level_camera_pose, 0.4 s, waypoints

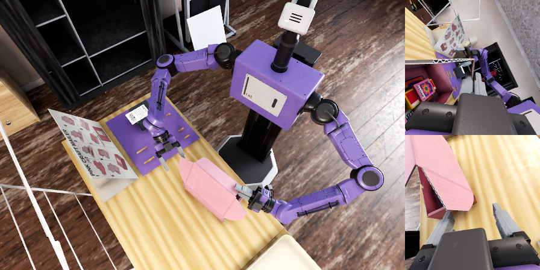R -105 1049 453, 40 71 -58, -84 2 -55, 80. L 158 998 319, -90 -15 41, 35 -82 45, 6. Base. Camera 2000, 2 87 50, 100 -2 0
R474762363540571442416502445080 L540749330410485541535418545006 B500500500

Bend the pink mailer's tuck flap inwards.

R474762363540571441416502445080 L537743327407498538507401510023
